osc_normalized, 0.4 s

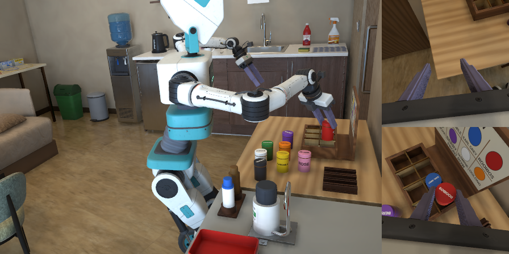R 614 -92 944, 43 34 -84, 62 -79 0, 46. L 371 395 1011, 54 -20 -82, -34 -94 0, 70. Base. Camera 262 -1449 1459, -14 93 -35, 99 12 -8

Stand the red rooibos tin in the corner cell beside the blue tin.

[-0.005, -0.001, -0.114, 0.000, 0.000, 0.000, 0.43, 0.000, 0.000, 0.000, 0.000, 0.000, 0.000, -0.09, 0.000, 0.000, 0.000]
